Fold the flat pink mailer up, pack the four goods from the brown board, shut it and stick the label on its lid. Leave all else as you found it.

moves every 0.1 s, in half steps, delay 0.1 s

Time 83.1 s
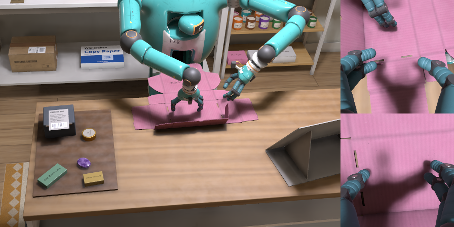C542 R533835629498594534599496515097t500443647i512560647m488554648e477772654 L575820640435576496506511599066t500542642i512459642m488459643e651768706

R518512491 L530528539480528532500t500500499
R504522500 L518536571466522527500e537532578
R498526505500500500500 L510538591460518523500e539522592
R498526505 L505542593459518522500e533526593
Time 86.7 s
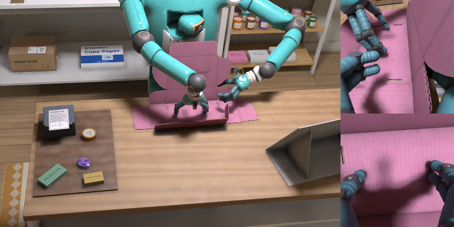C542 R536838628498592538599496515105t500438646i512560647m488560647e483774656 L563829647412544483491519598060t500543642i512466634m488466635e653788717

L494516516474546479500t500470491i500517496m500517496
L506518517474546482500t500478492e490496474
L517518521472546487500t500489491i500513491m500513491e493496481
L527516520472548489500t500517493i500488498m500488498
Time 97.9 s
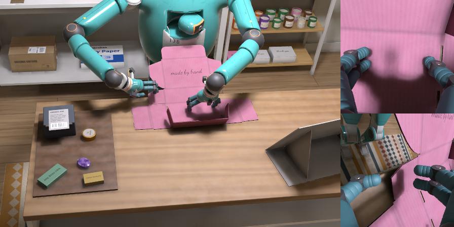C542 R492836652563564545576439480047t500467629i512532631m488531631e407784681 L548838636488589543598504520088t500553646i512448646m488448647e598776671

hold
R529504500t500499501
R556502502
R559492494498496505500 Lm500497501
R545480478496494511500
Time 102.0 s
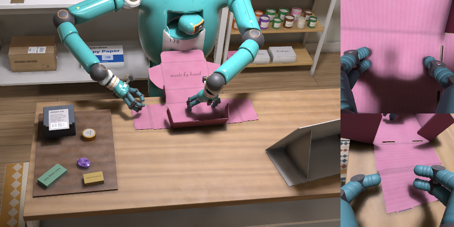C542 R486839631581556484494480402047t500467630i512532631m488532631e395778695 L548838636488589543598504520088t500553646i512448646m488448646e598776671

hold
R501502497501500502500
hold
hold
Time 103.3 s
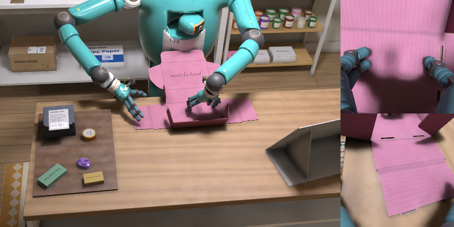C542 R486839631581556484494481402126t500400627i512600631m488599631e396778694 L548838636488589543598504520088t500553646i512448646m488448647e598776671

R506500499497502499500t500499499i500502498
R534502506497504493500t500501500
R562502515497508488500
R576502515498508486500 Lt500498500
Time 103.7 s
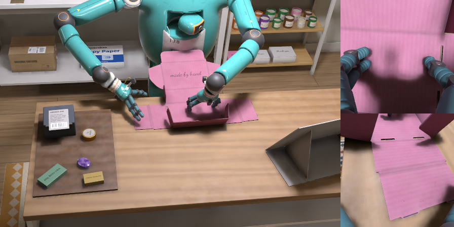C542 R491839632583553481491479403126t500398626i512602629m488602629e396780694 L548838636488589543598504520088t500553646i512448646m488448647e598776671

R574498511498508487500
R563494506501506488500 Lt500498501
R549484496502504490500
R528476480507504492500e515490475
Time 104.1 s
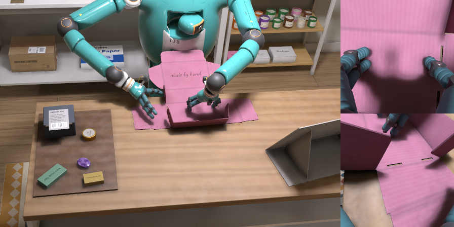C542 R506837635586546476484479403126t500399626i512602629m488602629e400783690 L548838636487589543598504520088t500553645i512448646m488448647e598776671

R513470467513504494500e513484476
R503472454516506492500
R499482452519510489500
R499494452524510486500t500499500
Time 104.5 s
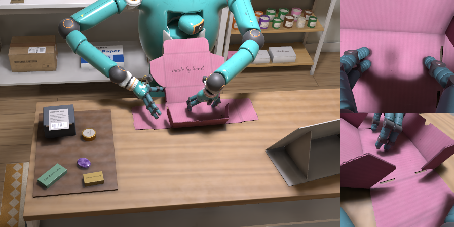C542 R508831628588543477480489403126t500398626i512602629m488602629e402783686 L548838636488589543598504520088t500553645i512448646m488448647e598776671

R502504457525508483500
R501506471516504488500t500499500
hold
Rt500501501
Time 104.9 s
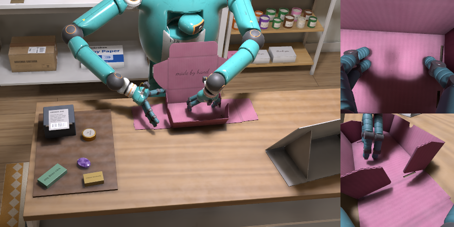C542 R508831622590537479476504403126t500396625i512602629m488602629e405788685 L548838636488589543598504520088t500554645i512448646m488448647e598776671

hold
R503504496504498498500t500502501
R510510493509490496500t500502501
R519516489514482491500t500502501e537546485
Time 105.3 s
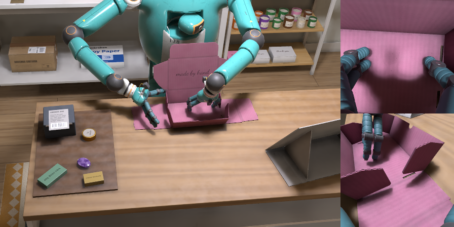C542 R509832622592536483479507403126t500397625i512602629m488602629e407790684 L548838636488589543598504520088t500553645i512448646m488448647e598776671

R524516486514478487500t500502501 Lt500498501
R527516487512476488500
R528512489507474488500e560544473
R528508493504472489500e562538473
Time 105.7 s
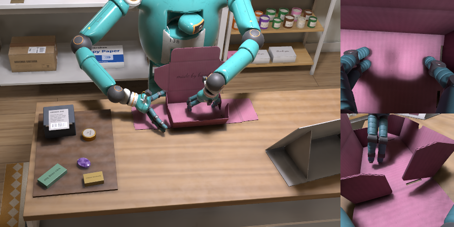C542 R514833620596529499495515401126t500399626i512602629m488602629e414798681 L548838636488589543598504520088t500554645i512448646m488448647e598776671

R528504498500472491500 Lm500497500
R527498496496474495500
R518500496496484497500
Rt500500501
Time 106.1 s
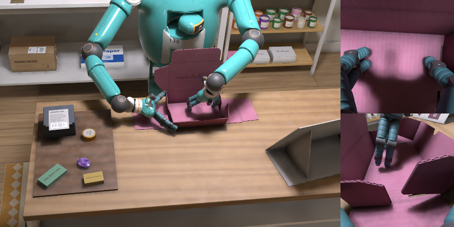C542 R519833621595524519516514402126t500399626i512602629m488602629e428803674 L548838636488589543598504520089t500554645i512448646m488448646e597776671

R506502495 Lm500497501
hold
Rt500501501m500495503
R504502498496500502500m500487509
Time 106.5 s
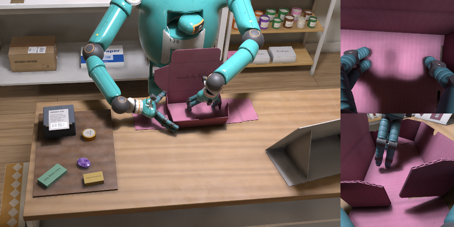C542 R519833621595523519516514402126t500397625i512602629m488601630e428803674 L548838636488589543598504520089t500554645i512448646m488448646e598776671

R503504501494500501500m500487509
R501504502m500488508
R500504504495498498500m500492505
R498506505493498499500t500508506i500494504m500500499
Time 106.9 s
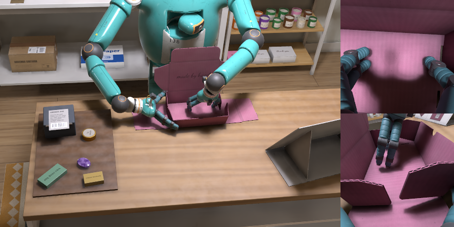C542 R518833622595524518516511402126t500397625i512602629m488590637e427803675 L548838636488589543598504520088t500554645i512448646m488448646e598776671

R498506505493500499500m500502498
R497504504494500501500i500495504m500501498
R496504502496500500500i500497502m500497501
R496504502495500498500t500505504i500496503m500495503
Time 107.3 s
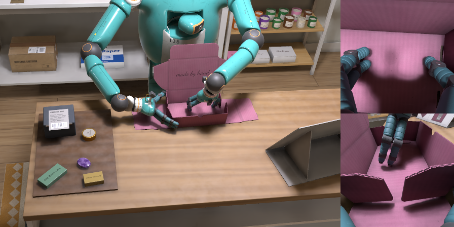C542 R518833624595524518516506402126t500402628i512597632m488590636e425803676 L548838636488589543598504520088t500554645i512448646m488448646e598776671

R496504502495498498500m500494503
Rm500494503
R499502498498500501500t500505503i500498501m500493503
Rt500505503i500496502
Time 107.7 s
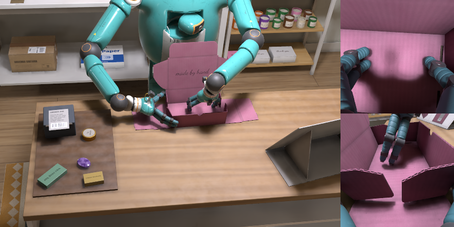C542 R517833624595524518517504402126t500403630i512594634m488588637e424804677 L548838636488589543598504520088t500554645i512448646m488448646e598776671

Ri500496502m500494503
Rt500505504i500496503m500494504
Rt500506505i500495503m500492505
Rt500507505i500495503m500491505 Lm500496501
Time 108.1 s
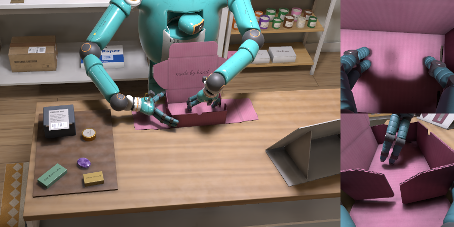C542 R517833624595524517517503402126t500405631i512589637m488586638e424804677 L548838636488589543598504520088t500554645i512448646m488448646e598776671

Rt500509506i500493503m500488506
Rt500509506i500493503m500487506
Rm500487506
Rt500508505i500495502m500486506 Lm500496501
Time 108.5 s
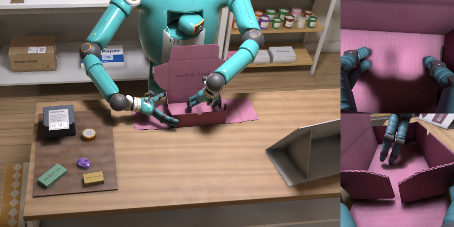C542 R516833624595524517517504402126t500409634i512584639m488583640e424803677 L548838636488589543598504520088t500554645i512448646m488448647e598776671

Rt500508505i500494502m500486506
Rt500509505i500493503m500485506
Rm500484507
Rt500509505i500493503m500483507
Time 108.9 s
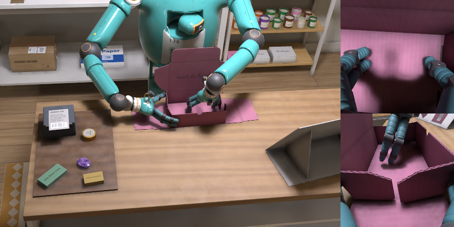C542 R516833624595525518517504402126t500411635i512581640m488582641e424803677 L548838636487589543598504520088t500554645i512448646m488448647e598776671

Ri500493504m500482507
Rt500509505i500492504m500481507
Rt500510505i500491504m500480507
Rt500511506i500489504m500479507
Ri500488505m500478508
Rt500512507i500488505 L500526504t500492500i500507500m500505500
Ri500487505m500477508 L500510504t500487495i500512495m500511496
Rt500514507m500477508 L500486504i500512493m500512495
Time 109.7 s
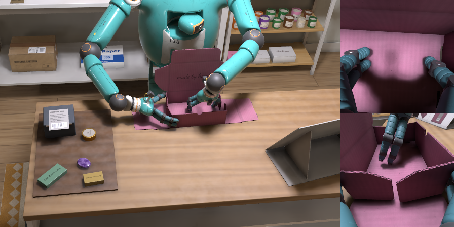C542 R516833623595524517517504401126t500410635i512578642m488579642e424803677 L548838636488589544598504520082t500551645i512454646m488449646e598776671

Rt500513506i500489504m500478507 L499452503t500489494i500514485m500514492
Rt500511506i500493503m500482506 L505418497t500494493i500505493m500512487
Rt500510505i500495502m500485505 L518408491t500495493i500504493m500505493
Rt500508505i500501500m500491503 L540422490i500502496m500504493
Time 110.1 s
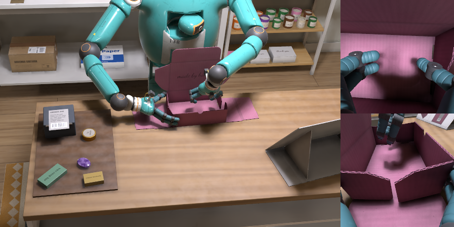C542 R517833624595525517517503401126t500408634i512577643m488578643e424803677 L550823636487589543598505520054t500537636i512466634m488467634e601769671

Rt500505503i500504498m500495502 L574462498e551472513
Rt500504503i500508497m500499501 L602494509t500499498m500502497
Rt500507504i500502499m500494502 L613508515t500498497
Rt500515508i500492503m500485505 L611510514498500501500t500496497i500501500m500501500
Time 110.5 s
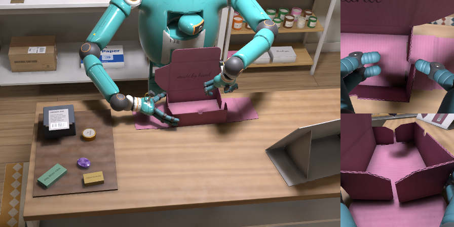C542 R517833624595524517517503402126t500409634i512583640m488580642e424804677 L569818637487589543598505520049t500535632i512468631m488468631e615765675

Rt500523511i500483506m500476508 L605518512493500499500t500492500i500507498m500507498
Ri500484505m500475507 L604530508485500496500t500500499i500499500m500499500e578500547
Rt500526512i500481507m500470509 L600546505474500497500t500501499i500498500m500499500e583502558
Rt500522511i500484507m500473509 L595560504468498498500e583508567
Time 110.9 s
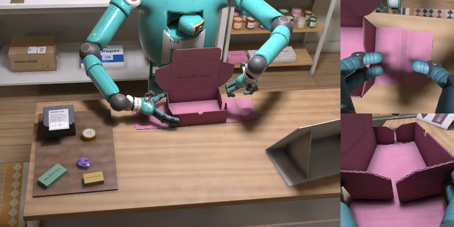C542 R517833624595524517517503402126t500410635i512577642m488578642e424804677 L591823638488594532598506519045t500532630i512470630m488470630e633766686

Rt500519510i500486506m500477508 L581572508463498498500
Rt500516509i500488505m500480507 L560570509470500497500m500499500
Rt500514508i500491504m500483506 L531540505483500497500
Rt500512507i500494503m500487505 L509512500
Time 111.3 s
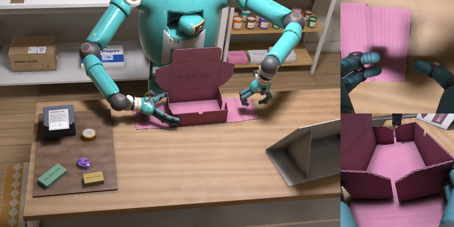C542 R517833624595524517517503401126t500408635i512577643m488578643e424804677 L604836639489599512598508518047t500533630i512468630m488469630e645768698

Rt500511506i500497502m500491504
Rt500509506i500498501m500493504 L498504501
Rt500513507i500492503m500487505
Rt500522510i500481506m500477507
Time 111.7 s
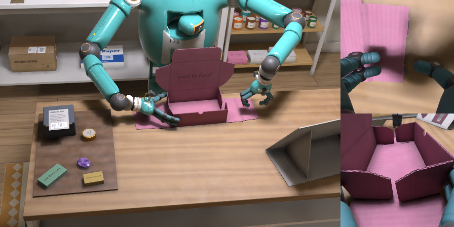C542 R517833624595524517517503401126t500409635i512578643m488580643e424804677 L604836639490599512598508518047t500533630i512468630m488468630e645768698

Rt500525512i500477507m500473508 L498502501
Rt500523510i500480506m500476507
Rt500515508i500487505m500483506 L499502503
Rt500512506i500493503m500489504
Rt500510506i500498501m500492503 L500502500
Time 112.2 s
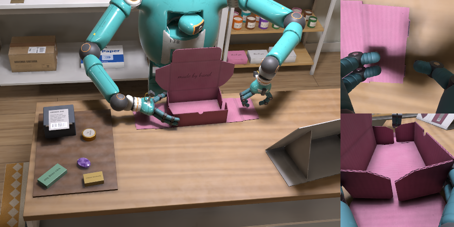C542 R517833624595524517517503401126t500409635i512577643m488578644e424804677 L604836640490599512598508518047t500533630i512468630m488468630e645768698

Rt500509506i500500501m500494503
R500500500i500500501 L499498498
R502498499500500500500t500512507i500493503m500488505e490504494 L499496498498500501500e508504498
Rt500520510i500481506m500479507e482510491 Le516510497
Ri500479507m500477508e474520488 L501500502e519518493
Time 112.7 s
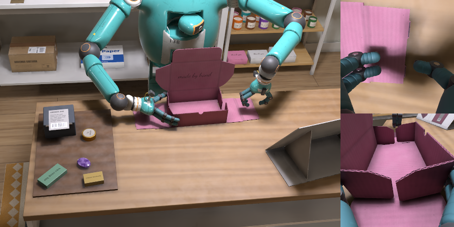C542 R517833624595524517517503401126t500409636i512580643m488581643e422805676 L604836639489599512598509518047t500533630i512468630m488468630e646770697

Ri500482506m500478507e473520486 Le519518493
Rt500517509i500484506m500481507e473524486 Le516524492
Rt500512507i500490504m500487505e476526487 L501496497500500500500e514526491
R500500500t500510506i500495503m500491504e479526488 L500500500e512528492
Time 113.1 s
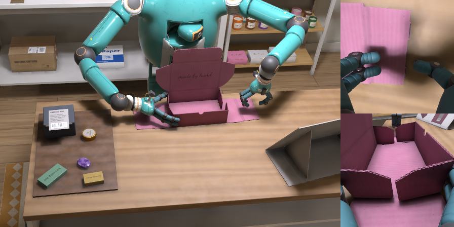C542 R517833624595524517517503401126t500409636i512577643m488579643e418808674 L604836639489599511598509518047t500533630i512468630m488468630e649773696

R501502502t500508505i500499501m500494503e482522491 Le510524493
Rm500493503e488518493 L500500500e506522495
R500504500t500512507i500492503m500488505e493514495 Le505516496
Rt500513507i500488504m500485505e496510497 L502504499
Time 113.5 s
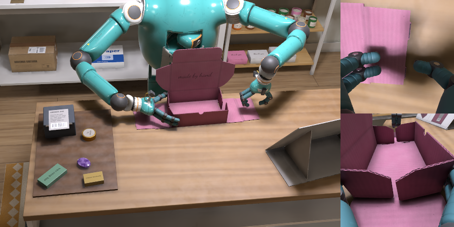C542 R517833624595524517517503401126t500409635i512580643m488581643e413813672 L604836640489599511598509518047t500533630i512468630m488468630e652779695

Ri500487505m500485506 L502502499
Rt500514508m500485506
R501504502t500517508i500485505m500482506
Rt500517509i500484506
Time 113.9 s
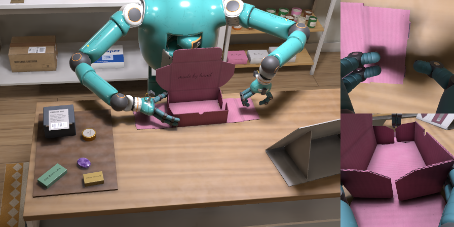C542 R517833624595524517517503401126t500409635i512578643m488579643e413814671 L604836639489599511598509519047t500533630i512468630m488468630e652780695

Rt500516508
Rt500514508i500488505m500487505 L501508502
Rt500511507i500494503m500491504 L502522510
Rt500509506i500498501m500494503 L504534513500498500500
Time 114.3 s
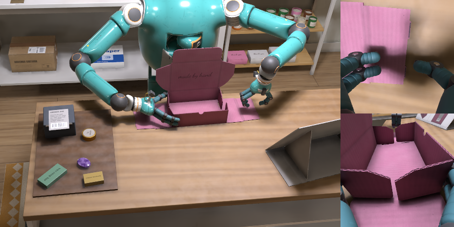C542 R517833624596524517517503401126t500408635i512577644m488579644e413814672 L604837640489599511598509518047t500533630i512468630m488468630e652780695

Rt500511507i500495502m500491504 L504538509
Rt500513507i500491503m500488504 L501530502
Rt500512507i500490504m500488505 L500516500
Rt500511506i500492503m500489504
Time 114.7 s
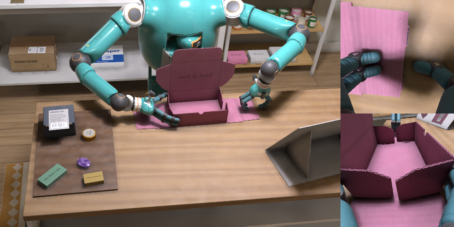C542 R517833624595524517517503401126t500409636i512579643m488580643e413814672 L605843641489599512598508519047t500532629i512468630m488468630e653782696

Rt500513507i500490504m500488505
Ri500488505m500486505
Rt500517508i500482506m500481506 L495506498t500501501m500500501
R500506500t500526511i500473507m500473508 L487506495501500502500
L477508493
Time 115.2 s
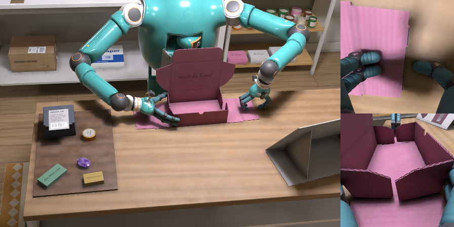C542 R517833624596524517517503401126t500409635i512577644m488578643e413814672 L604843641489599511598508520047t500533629i512468630m488469630e653783696

Rt500528512i500472508m500472508 L472508493
Ri500472508 L473510495m500498501
hold
R501508502i500471508
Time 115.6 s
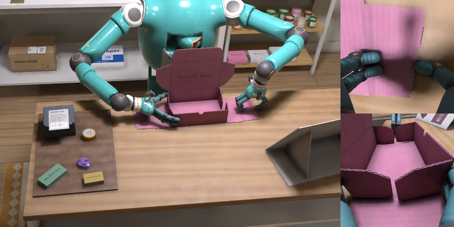C542 R517833624596524517516503401126t500409635i512576644m488578644e413814672 L600843640490599511598508520049t500535629i512468630m488470630e651784693

Lm500497501
Rt500527512i500470508 L494508501502502499500t500497502
L492504502506504484500m500497502
Rt500526512i500469508m500474508 L489498501509506472500t500496502m500497502
L487494502508506465500m500496502
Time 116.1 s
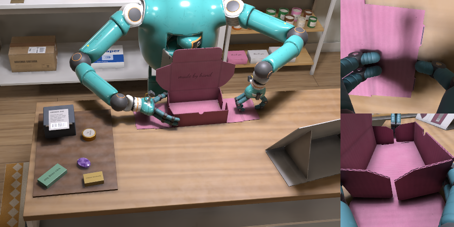C542 R517833624596524516516503401126t500408635i512576644m488577644e413814672 L600843640498599513598500518049t500536631i512468630m488470629e648783689

Rt500525512i500469508 L487488502508504465500t500494499m500495503
L482476500507504477500t500494498m500494503e466482461
L476464496506504490500t500493497m500494503e473468471
L468456493508500503500m500499500e476464478
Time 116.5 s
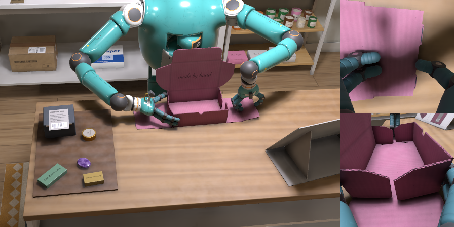C542 R517833623596524516516503401126t500407634i512574645m488576645e413814672 L599839640517597518597480515053t500537633i512468630m488466632e641780681

Ri500469507m500477507 L458454491509498514500t500491496m500502499
L449462491509498518500t500489496
L454472491503498521500m500502499
L480476494497498526500t500486497
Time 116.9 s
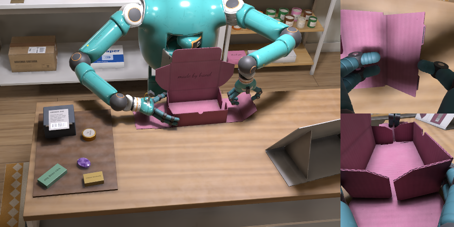C542 R516833623596524516516503401126t500407634i512574645m488576645e413814672 L591829639510597523598486516055t500540631i512468630m488467631e638776679

L512480501491496533500t500486499
Ri500468507 L537488504489494532500t500490500
L553498508487494528500t500502500
L565522511487496524500t500506500
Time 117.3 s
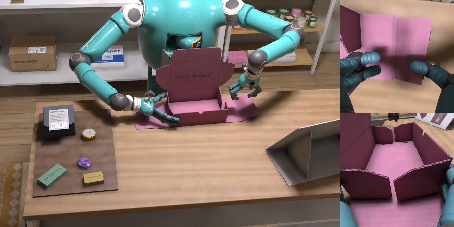C542 R517833623596524516516503401126t500407634i512574645m488576645e413814672 L593826639491598518598506519041t500526629i512468630m488468631e645776686

L567548510490498516500t500507500
L543572506494498505500
L514576502498500496500
L500548500
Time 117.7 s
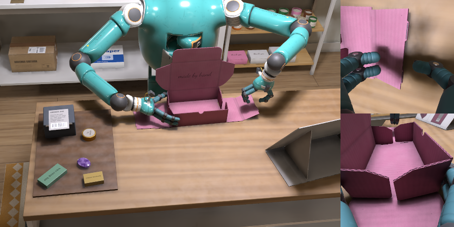C542 R517833624596524516516503401126t500407634i512574645m488576645e413814672 L605837641479597510596519521047t500532629i512468630m488468631e655780699

hold
hold
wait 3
L501498497
hold
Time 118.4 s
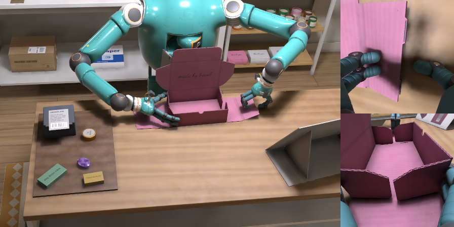C542 R517833624596524516516503401126t500407634i512574645m488576645e413814672 L605841641481598510596517520047t500532629i512468630m488468631e654781699

L502498499
hold
hold
L473506499
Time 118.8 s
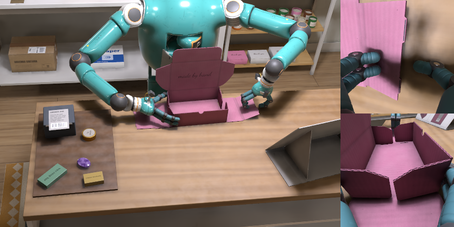C542 R517833624596524516516503401126t500407634i512574645m488576645e413814672 L605840641481598510596517520047t500532629i512468630m488468631e654781699

Ri500467507m500478506 L447508496
L437506494
L441504493503500501500
Rt500525513m500479506 L445502491
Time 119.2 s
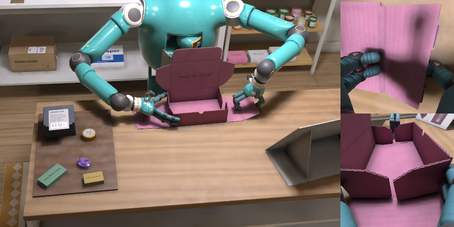C542 R517833624596524516516503401126t500407634i512574645m488576645e413814672 L593842640481597511596517520048t500533629i512468630m488468631e650784692

L448498489502498504500
L461480492501496517500
L472462493501496530500
L477452493502496532500
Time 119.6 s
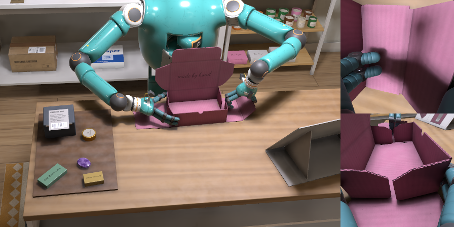C542 R516833623596524516516503401126t500405633i512573646m488575645e413814672 L585837638470595512594527523050t500537630i512468630m488470630e649785690

L476446492502496528500t500495499e505490506
L472450491505498520500t500494499e494488492
Rm500481505 L465456492t500493499
L456462492504502500500
